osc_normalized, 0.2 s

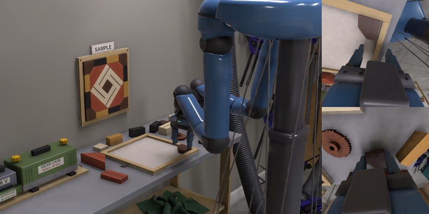R 453 -202 25, 0 0 -100, 21 -98 0, 57. L 327 81 71, 0 -1 -100, -100 -6 0, 64. Base. Camera -868 1646 852, 61 -73 -30, -76 -64 0

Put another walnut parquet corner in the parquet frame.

[0.001, 0.000, 0.005, 0.000, 0.000, 0.000, 0.00, 0.000, 0.000, 0.000, 0.000, 0.000, 0.000, -0.37, 0.000, 0.000, 0.000]
